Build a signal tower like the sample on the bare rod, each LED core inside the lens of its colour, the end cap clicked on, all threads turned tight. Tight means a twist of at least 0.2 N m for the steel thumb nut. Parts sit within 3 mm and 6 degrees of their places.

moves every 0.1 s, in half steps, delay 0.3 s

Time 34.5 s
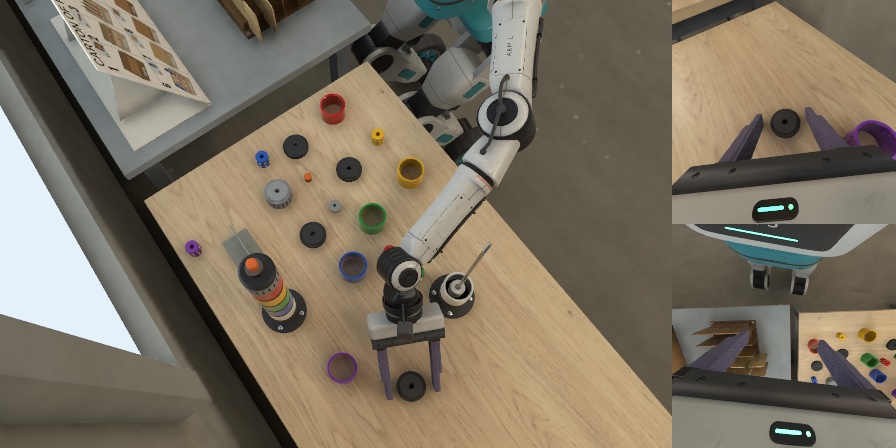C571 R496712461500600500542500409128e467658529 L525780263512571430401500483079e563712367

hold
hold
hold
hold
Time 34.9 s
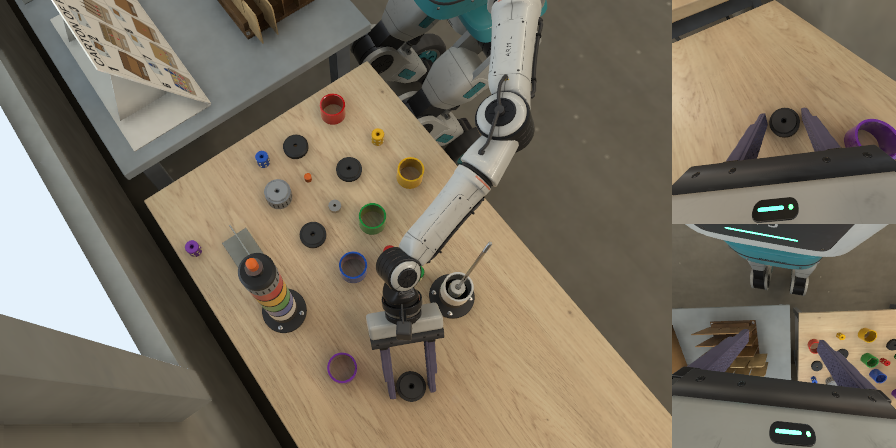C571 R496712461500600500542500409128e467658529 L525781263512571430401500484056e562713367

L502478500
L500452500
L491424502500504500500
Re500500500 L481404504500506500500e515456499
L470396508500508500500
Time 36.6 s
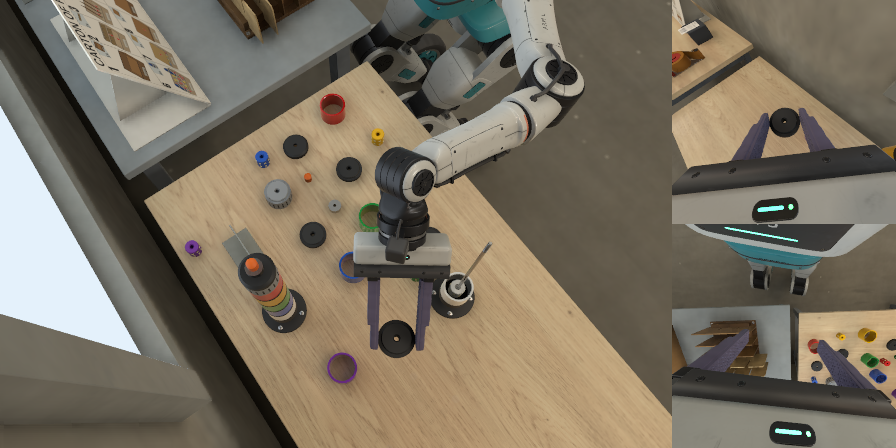C571 R496712461500600500542500409128e467658529 L515713278497571429400499504055e573691368

L566434548500508500500
L573446552500508500500
L577456555502508498500
L572472558502508498500
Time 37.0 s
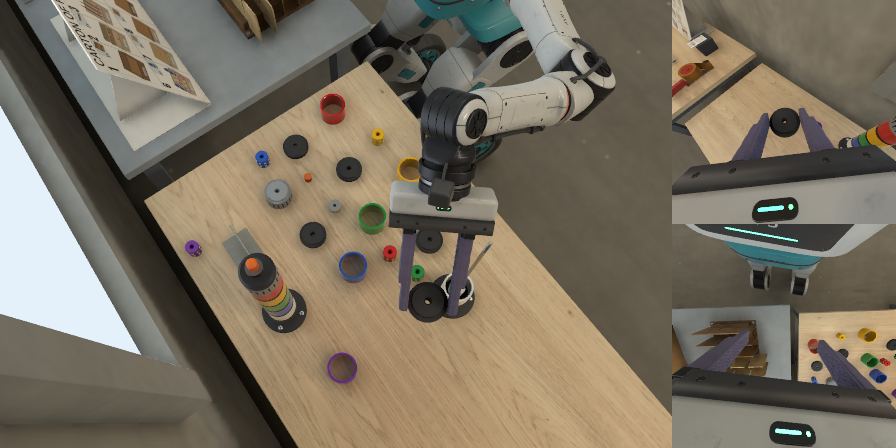C571 R496712461500600500542500409128e467658529 L526695288492570429401500511055e583689369

L559486559502506500500
L541496547
L524504533502502498500
L511506517
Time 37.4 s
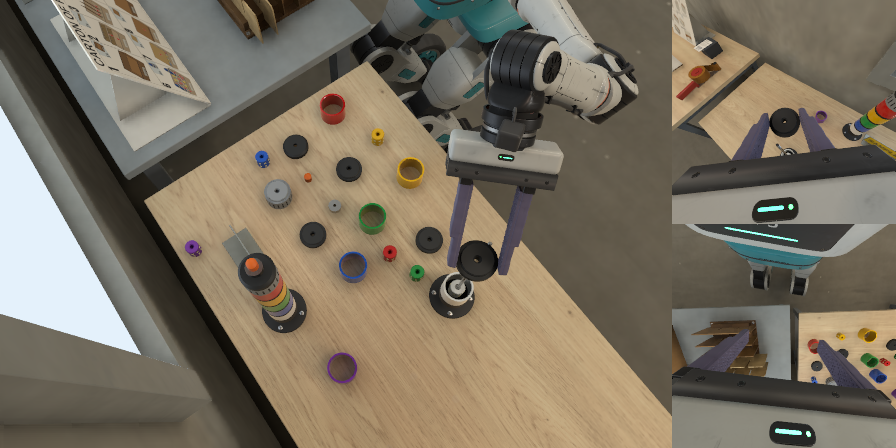C571 R496712461500600500542500409128e467658529 L543686302487570430402499518055e596696371

hold
hold
L498500500
L498502500
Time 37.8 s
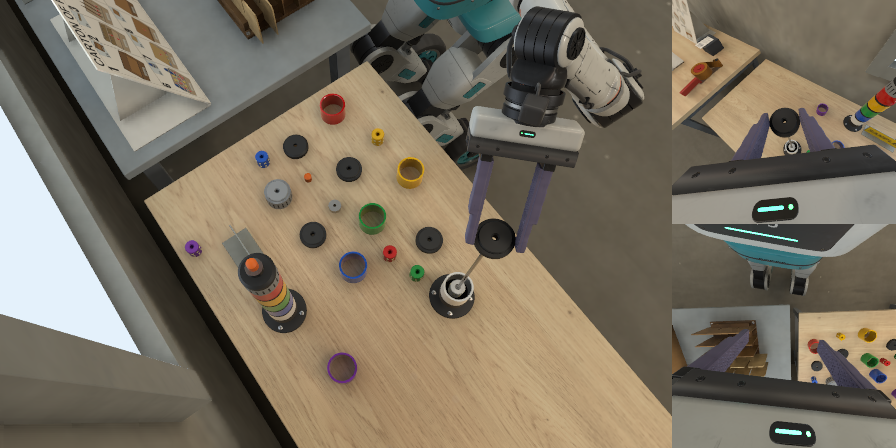C571 R496712461500600500542500409128e467658529 L546686307487571431402500519055e598698371

L498512500
L500522502
L500524502
L500526500
L500544500
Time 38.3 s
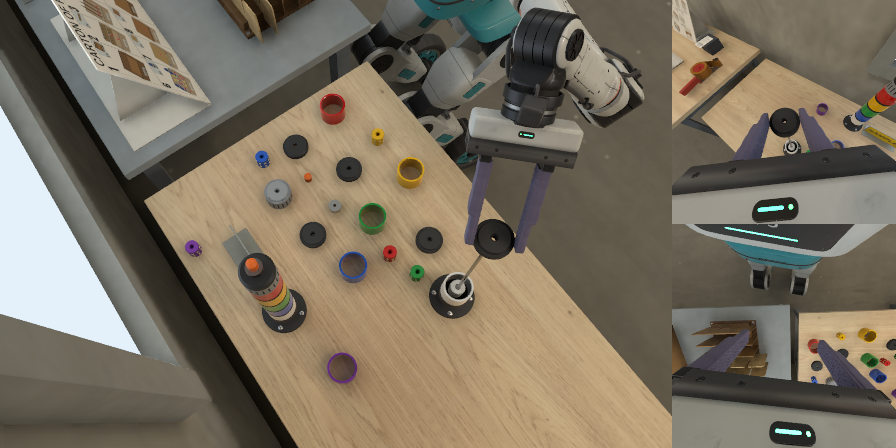C571 R496712461500600500542500409128e467658529 L546688307487571431402500519055e599699372

L500566500
L500582500
L500592500e533554517
L500596500e534556521
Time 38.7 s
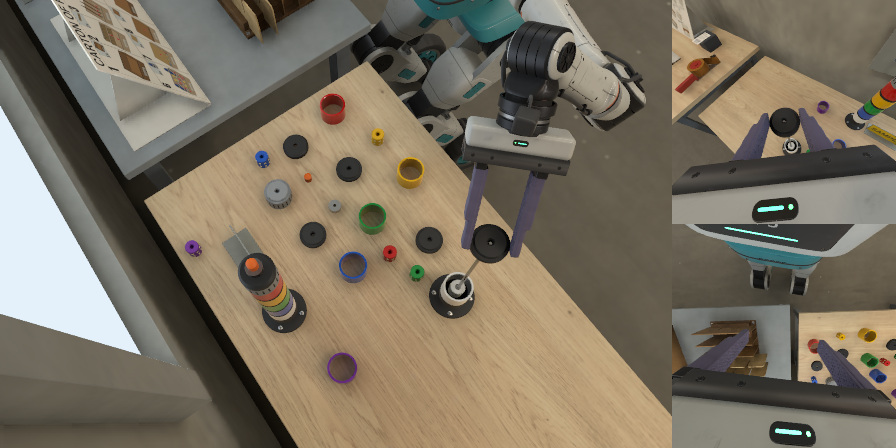C571 R496712461500600500542500409128e467658529 L546697307487571431402500519055e603705373

L500594500e532552523
L498592500
L500596500
L500594500
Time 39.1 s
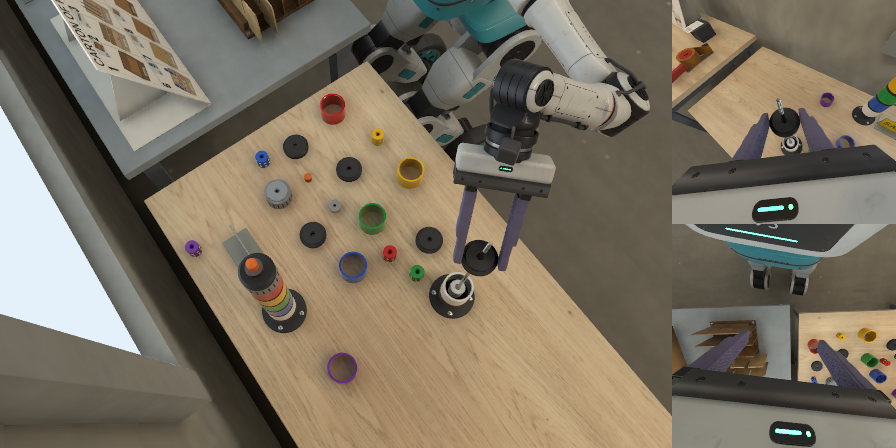C571 R496712461500600500542500409128e467658529 L546716307487571430402500519055e610717377

L500594500e525534526
L500592500e520530522
L500588500e522524523
L500574502e517518518
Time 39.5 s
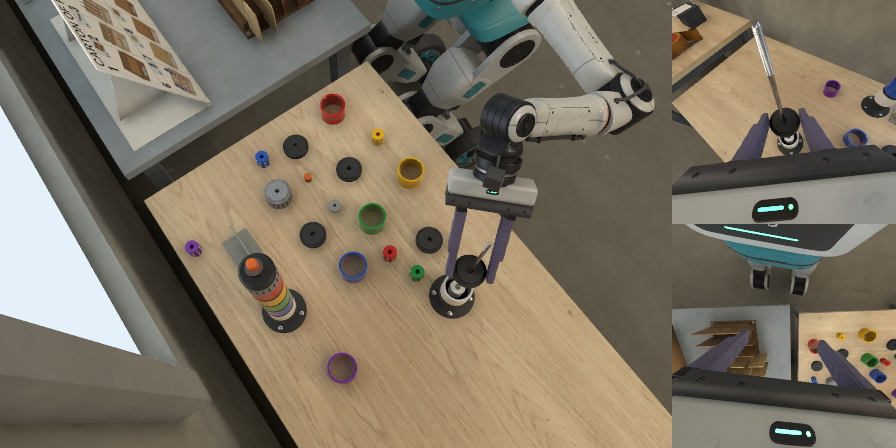C571 R496712461500600500542500409128e467658529 L546735307487571431402500519055e615722381

L500556502
L500538500
L500522500500500500519
L500510500
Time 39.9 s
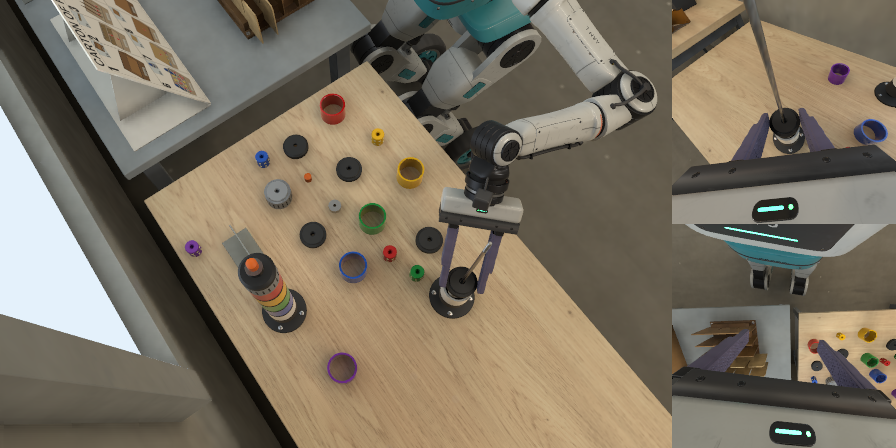C571 R496712461500600500542500409128e467659529 L546755307487571431402500519055e620728386

hold
hold
hold
hold
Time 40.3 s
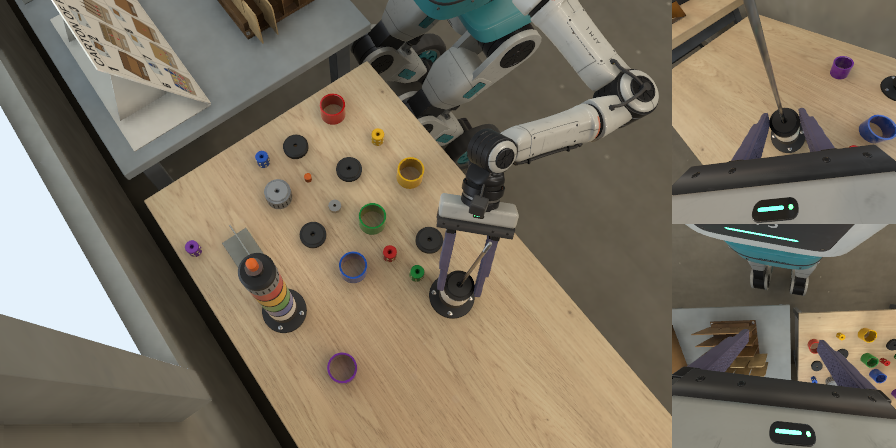C571 R496712461500600500542500409128e467658529 L546759307487570430402500519055e621728387

hold
L500500500
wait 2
L504494519
L507488544500500500476
L508480569500502500500e517524526
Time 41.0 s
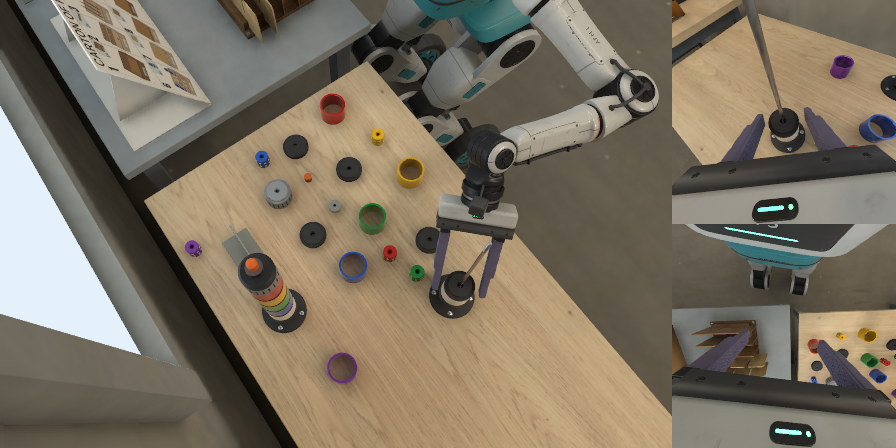C571 R496712461500600500542500409128e467659529 L546759307487571431402500519074e620728387

L503480586500506500500e520526531
L474486587500512500500e509510514
L441496578500518500500e494492491
L417502567500522500500e478474469
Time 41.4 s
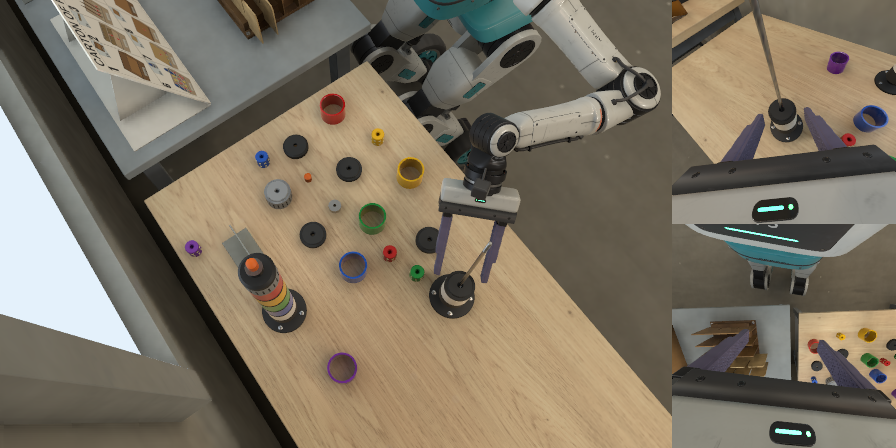C571 R496712461500600500542500409128e467658529 L547757316486571431402500519074e623731390

L406506558500524498500e469460455
L402508551502524500500e462444449
L402510547502524500500e457436450
L402512549502526500500e449436453
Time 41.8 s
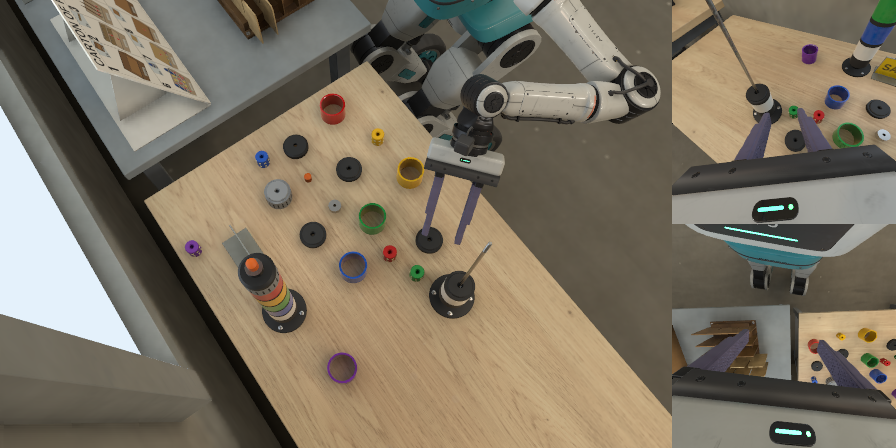C571 R496712461500600500542500409128e467658529 L534756334477570433406500533050e621727387

L402510551500528500500
L403510553500528500500
L405508556502528500500
L406508560502528500500
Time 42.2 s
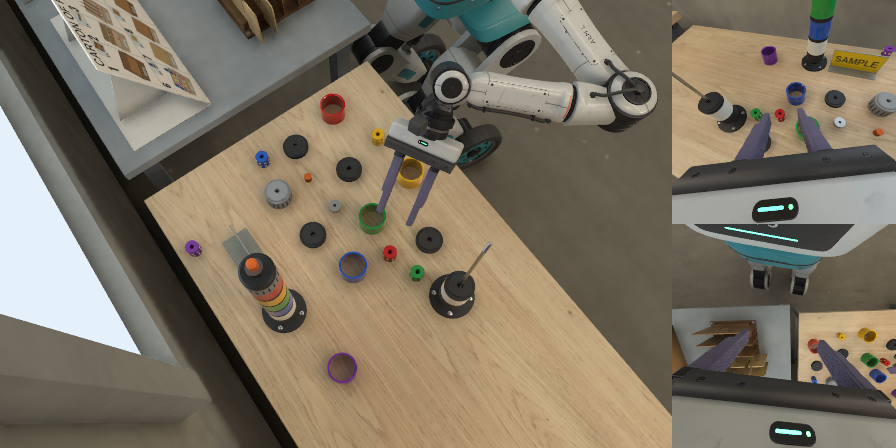C571 R496712461500600500542500409128e467658529 L513758345465571438413501550050e609713376

L407508563502528502500
L410506561500528502500
L410504561500528500500
L410504561500526500500
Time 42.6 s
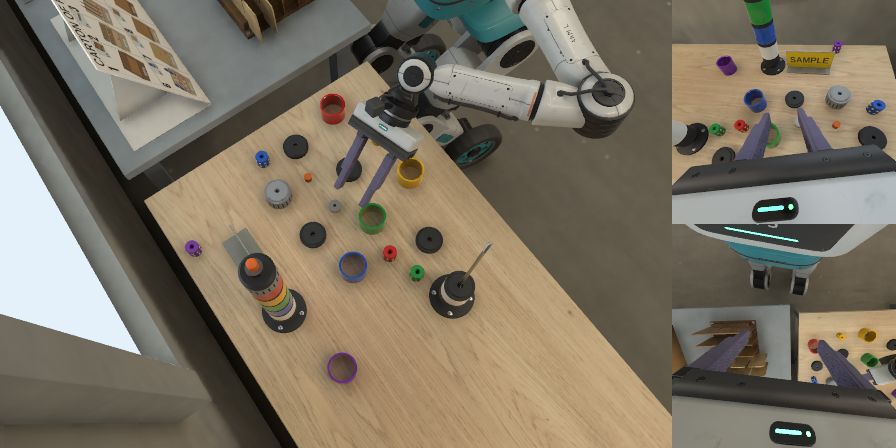C571 R496712461500600500542500409128e467658529 L492760358453571447425501567050e592703369

L410504561500526500500
L410508561502526500500
L411514557502524502500e414482509
L420524549500520502500
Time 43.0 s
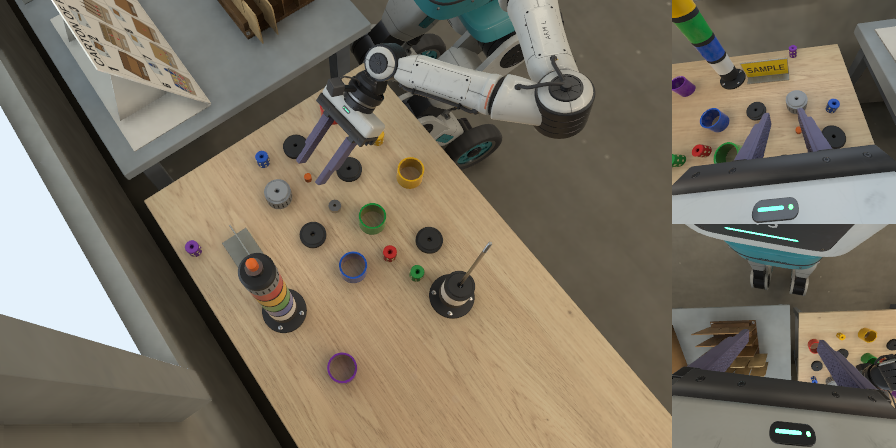C571 R496712461500600500542500409128e467658529 L474761370445571456438501579050e578698367

L435530538500516502500
L457532520500512500500
L476526505500508500500
L492514500
